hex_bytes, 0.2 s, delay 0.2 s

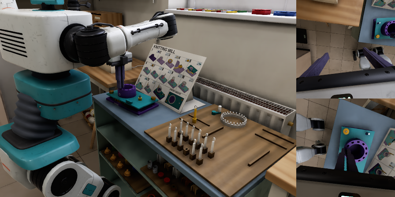R -137 411 1072, 0 100 0, 69 0 72, 7. L -389 229 1255, 0 100 0, 79 0 -61, 128. Base. Camera 1236, 1 41 91, 100 -1 0

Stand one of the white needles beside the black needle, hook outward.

800800800800800800D33800800800800800800000800800800
